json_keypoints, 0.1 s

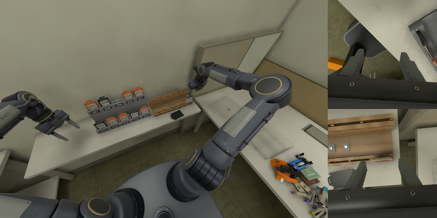R 518 -455 144, 30 0 -95, 1 -100 0, 57. L 472 316 160, -21 -23 -95, 74 -67 0, 65. Base. Camera 43 -30 684, 58 -24 -78, -39 -92 0
{"right": {"points": [482.4, -455.6, 258.4, 517.8, -416.8, 143.8, 518.8, -493.9, 144.0]}, "left": {"points": [497.0, 343.5, 274.0, 503.4, 287.5, 160.0, 440.5, 344.0, 160.1]}, "base": [0.0, 0.0, 0.000]}

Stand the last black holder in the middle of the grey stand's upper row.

{"right": {"points": [482.4, -456.5, 258.0, 517.7, -417.8, 143.3, 518.7, -494.9, 143.5]}, "left": {"points": [497.0, 342.5, 274.4, 503.4, 286.4, 160.4, 440.5, 342.9, 160.5]}}
